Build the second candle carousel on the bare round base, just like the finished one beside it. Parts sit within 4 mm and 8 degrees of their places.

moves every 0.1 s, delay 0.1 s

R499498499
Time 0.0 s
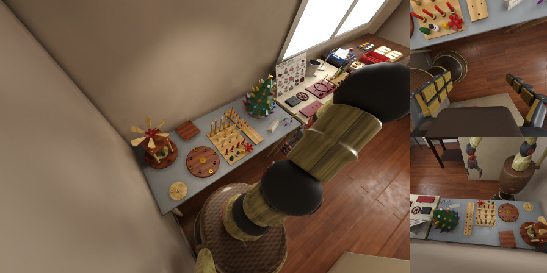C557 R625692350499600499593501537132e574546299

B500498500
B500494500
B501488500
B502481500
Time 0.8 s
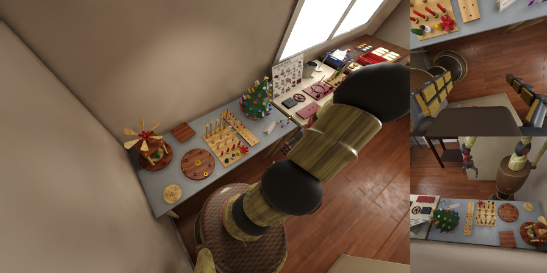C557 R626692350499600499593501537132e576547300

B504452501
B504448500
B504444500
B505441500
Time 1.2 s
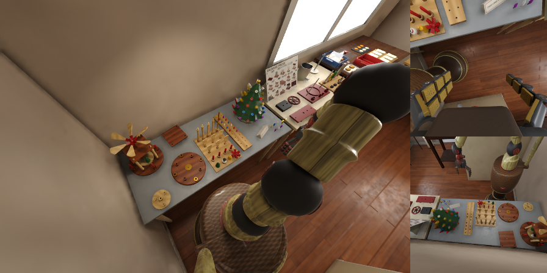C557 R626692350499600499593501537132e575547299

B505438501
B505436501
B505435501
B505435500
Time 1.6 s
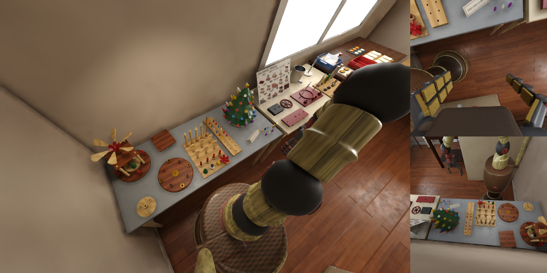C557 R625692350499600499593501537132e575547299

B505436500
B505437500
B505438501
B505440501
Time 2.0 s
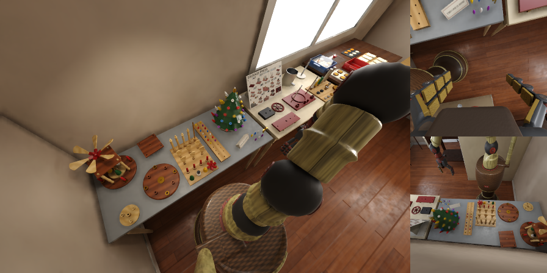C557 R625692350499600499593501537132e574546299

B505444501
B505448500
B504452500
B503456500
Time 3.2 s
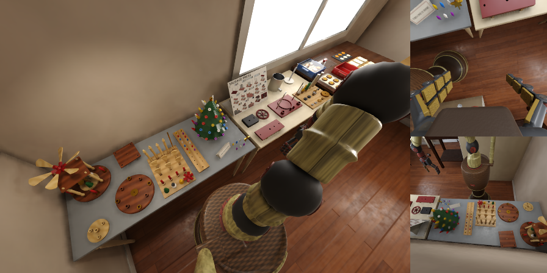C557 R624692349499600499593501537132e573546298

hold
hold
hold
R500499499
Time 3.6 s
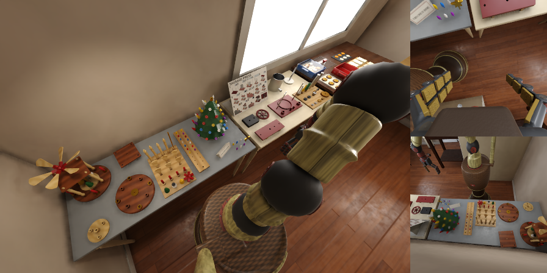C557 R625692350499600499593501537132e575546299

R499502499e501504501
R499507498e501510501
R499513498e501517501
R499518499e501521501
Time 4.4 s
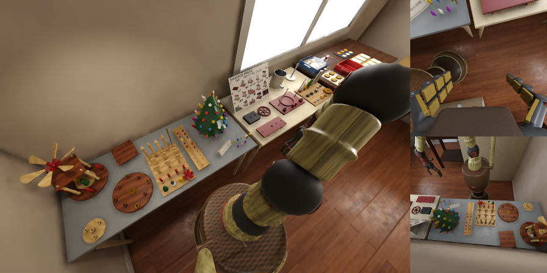C557 R625694350499600499593501537132e575546300

R499519498e500522501
R499520498e501523501
R499521498e502524502
R500519499e501523501
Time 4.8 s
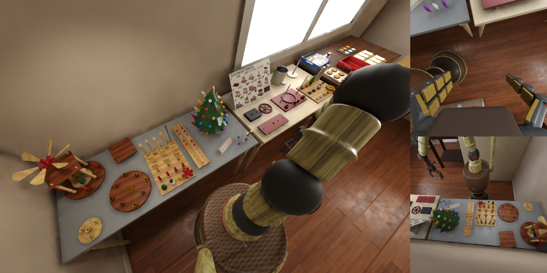C557 R625694350499600499593501537132e575546300

R500520499e501523501
R500520499e501523502
R499520499e501522502
R499519499e501521502
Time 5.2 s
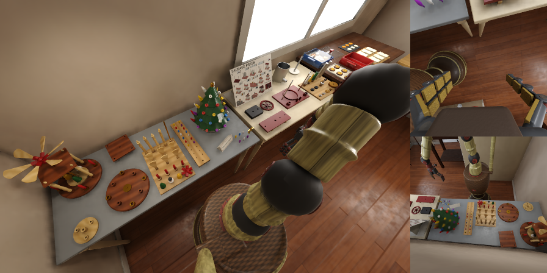C557 R625694350499600499593501537132e575547300

R499518499e501521501
R500517499e501521501
R500517499e501521501
R500518499e501521501
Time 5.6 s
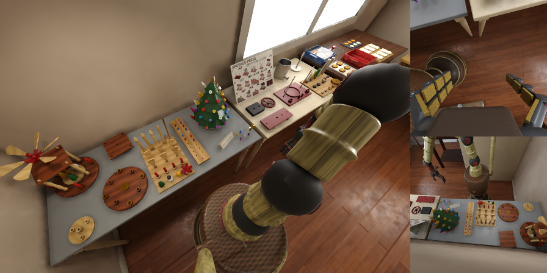C557 R625694350499600499593501537132e575547300

R499519499e501521501
R499519499e501521501
R499517498e500520501
R500512498e499518499
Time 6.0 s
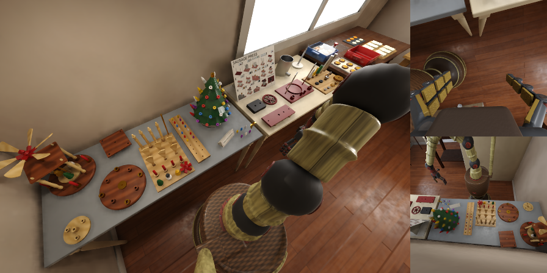C557 R625694350499600499593501537132e575547300

R500506499e499513499
hold
hold
hold
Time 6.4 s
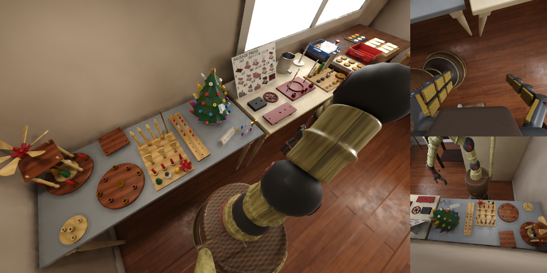C557 R625692350499600499593501537132e574547299

hold
hold
R492499496500499500500
R483499493500497500460
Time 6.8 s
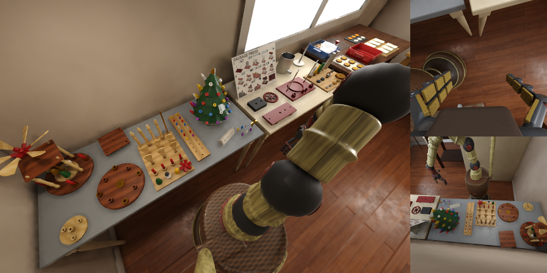C557 R625692350499600499593501537132e575547299

R466498487500495500460
R450497482500492500460
R438497477500490500500
R432497475500490501500
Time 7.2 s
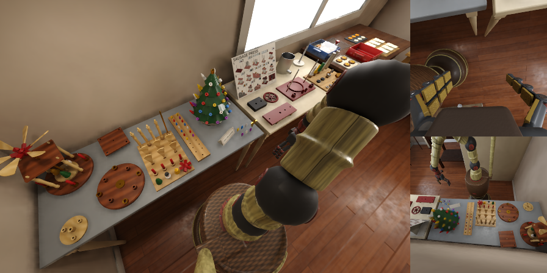C557 R613692346500600499590501543132e567543295

R432498475500490501460
R433499475500489501460
R434498476500489501460
R433498475500489502460
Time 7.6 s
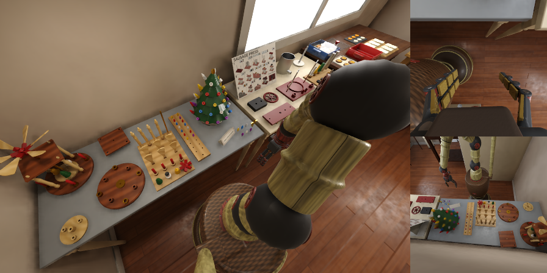C557 R583691335501600499582499558100e552537285

R431498476500490502460
R430498475500489502460
R431498475500489502460
R433498476500489502466e486498469
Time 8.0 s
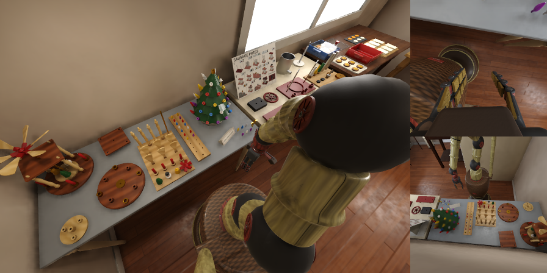C557 R556691326502600500572499569063e541534273

R436498477499490503500
R439498479499490503500
R442497480499491503500
R443498480500491503500
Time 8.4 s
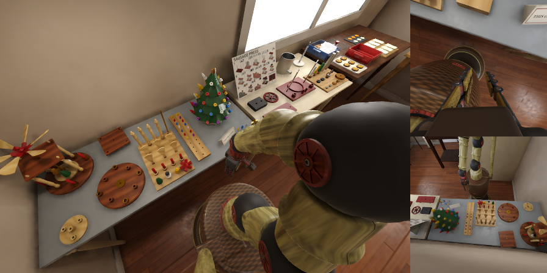C557 R531690318502600500561499579034e537533263

R443498480500491503500
R444498479499491502500
R444498479499492502500
R442498479499491503500
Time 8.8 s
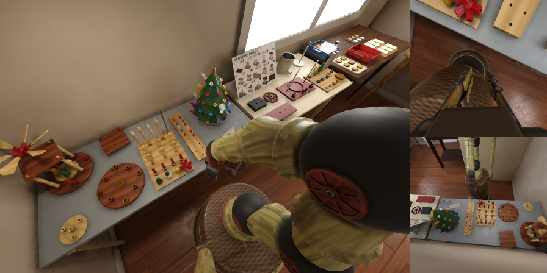C557 R511690311502600500553499585034e537533261

R439497478499491503500
R437497477498490502500
R435498476498490502500
R433498476498489502500
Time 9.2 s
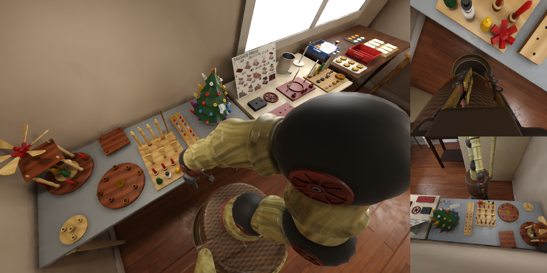C557 R484689302502600501540499592034e531533266

R433497475499489502500
R432497475499489502500
R431497475499490502500
R431497475498490502500
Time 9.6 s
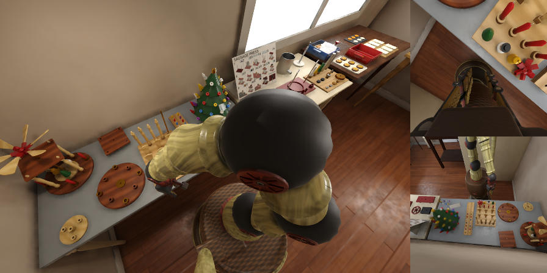C557 R461689293501600501527499596034e517535269

R431497475498489502500
R433497476499489501500
R433497476499489501500
R433497476499490502500
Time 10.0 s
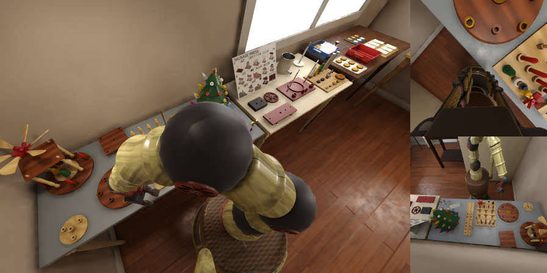C557 R431688283501600500511499599034e500539269

R433497476499490502500
R434498476500489501500
R433497476500489501500
R432498476499489501500
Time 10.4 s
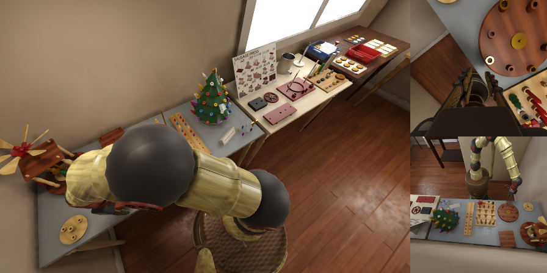C557 R404688273501600500496500600034e483546267

R431497476499489502500
R432497476500489502500
R433497476500490501500
R433497476500490501500
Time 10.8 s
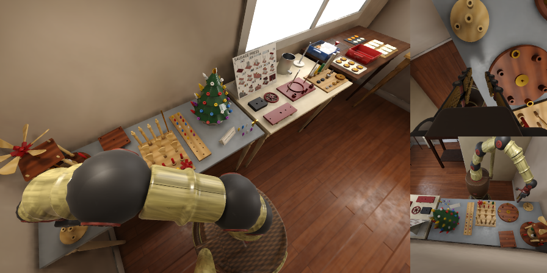C557 R380688265501600500483500598034e466557263

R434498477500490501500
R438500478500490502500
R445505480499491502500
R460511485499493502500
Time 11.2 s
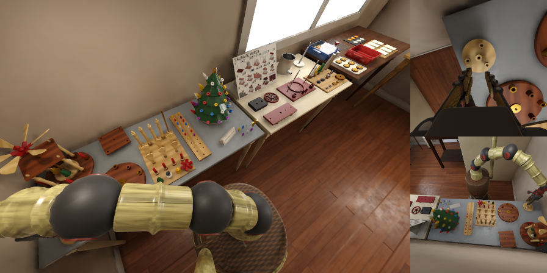C557 R351688255501600501467500595034e449574259

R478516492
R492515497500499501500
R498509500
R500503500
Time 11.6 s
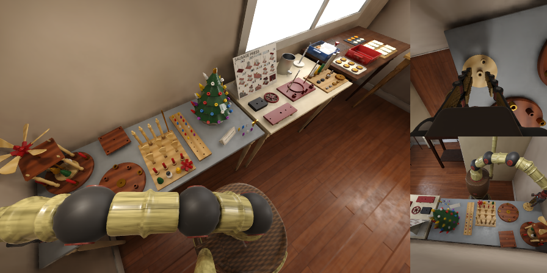C557 R342694252501600500463500593034e441586257

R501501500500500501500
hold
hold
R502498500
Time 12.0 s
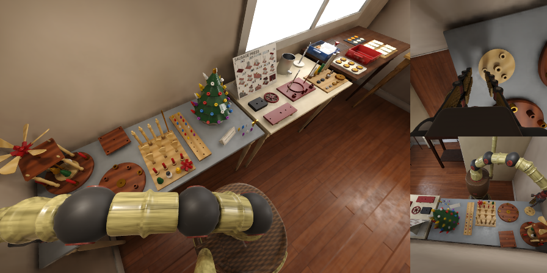C557 R342695252500600500463500593034e441587257

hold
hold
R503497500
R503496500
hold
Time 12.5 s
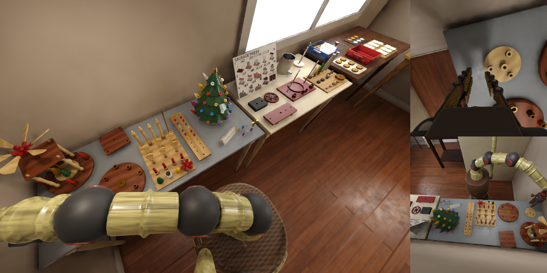C557 R342695252500600500463500593034e441587257

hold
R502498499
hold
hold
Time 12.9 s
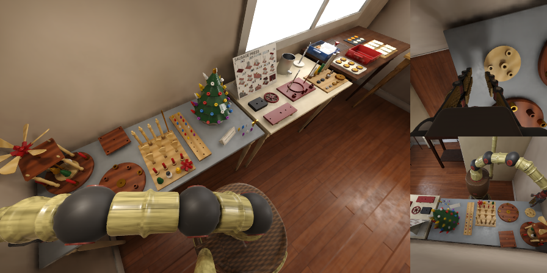C557 R343695252500600500463500593034e441586257

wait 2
R499498503500499500500
R497498507500498500500
R493498514500496500500
R490499519500494500500
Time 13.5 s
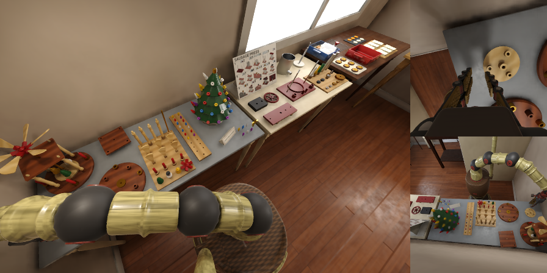C557 R342694253500600500462500593034e440587258

R486500524500493500500
R484501527500493500500
R485501526500493500500
R489501520501494500500
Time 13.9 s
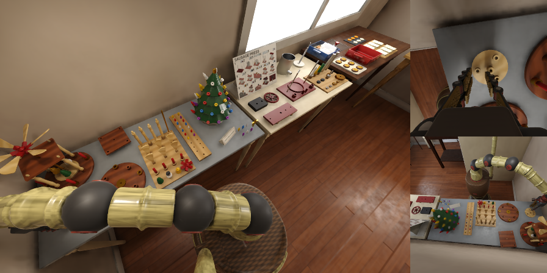C557 R336695263501600500454501589034e437594263

R494500513501496500500
R497499506
hold
hold
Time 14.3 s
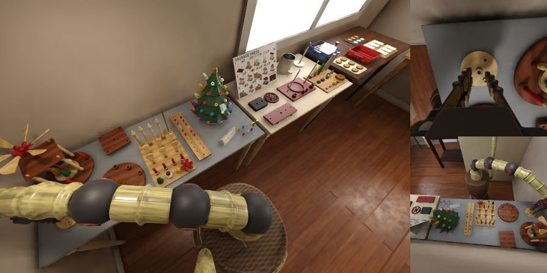C557 R332696269502600500448501586034e434600265

hold
hold
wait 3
R502501500
R502504500500499500500
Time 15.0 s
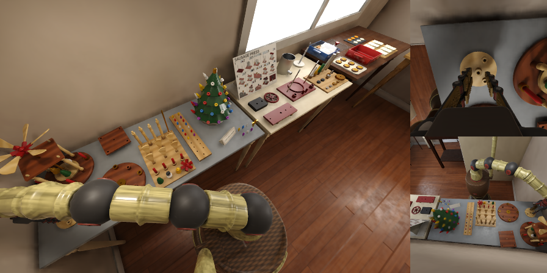C557 R332696269501600500448501586034e434600266

R502510499
R502513499
R503513499
R503508500
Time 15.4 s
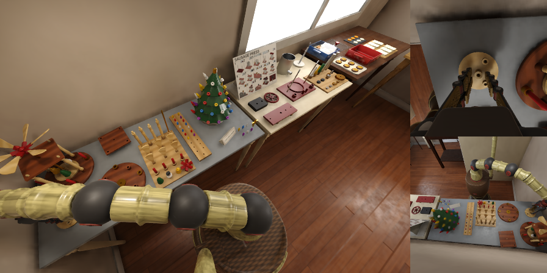C557 R332701269502600500448501585034e433603266

R502503500
Re498516499
hold
R502497499500500501466
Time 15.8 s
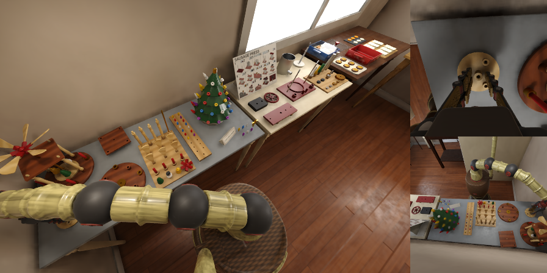C557 R332703269502600500448501585034e433604266

hold
hold
hold
hold
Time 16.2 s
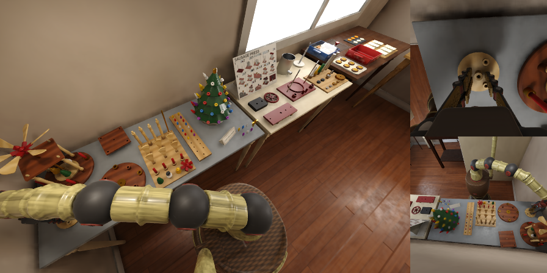C557 R332703269501600500448500585031e433604266

hold
hold
hold
hold
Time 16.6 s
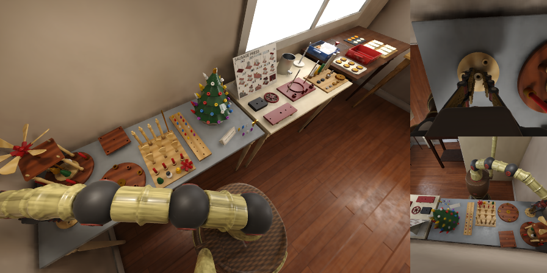C557 R332703269501600500448500585019e433604266

hold
R502494500
R502489500
R503480501
R507474502
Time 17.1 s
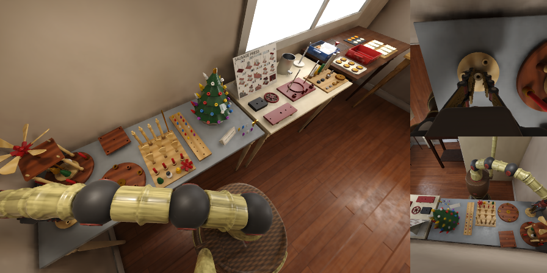C557 R332702269501600500448500585019e434603266

R513470507
R521471513
R530477520
R538483526
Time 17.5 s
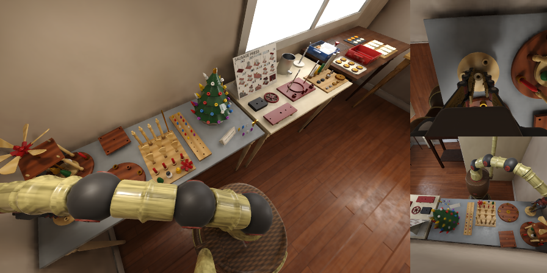C557 R338691273500600500448500585019e438592267

R545489530
R549493533
R551495533
R551496534
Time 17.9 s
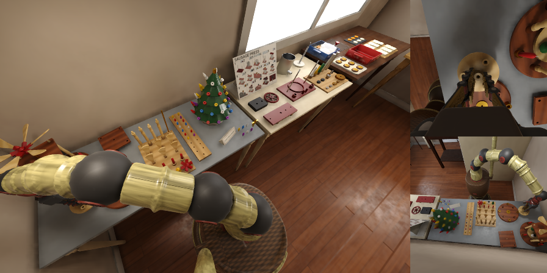C557 R356687285500600500448500585019e450575272

R550496533500499500500
R548497532
R543499528
R535503523501500499500
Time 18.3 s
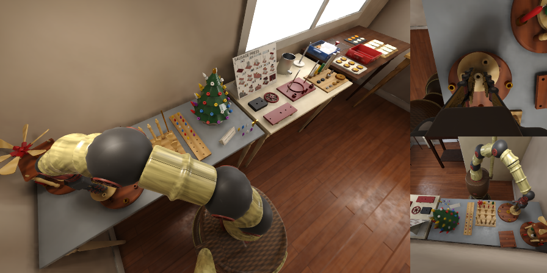C557 R375687298499600499447500585019e462563278

R525506516
R517507511
R509505506
R504504502
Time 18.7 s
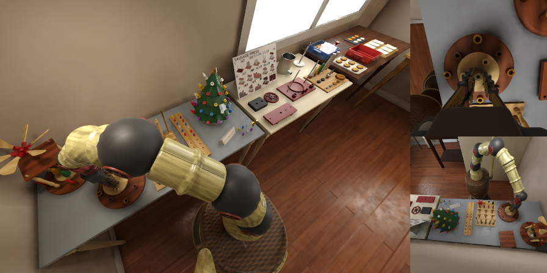C557 R384690304500600500447500585019e467559281

hold
hold
hold
hold
hold
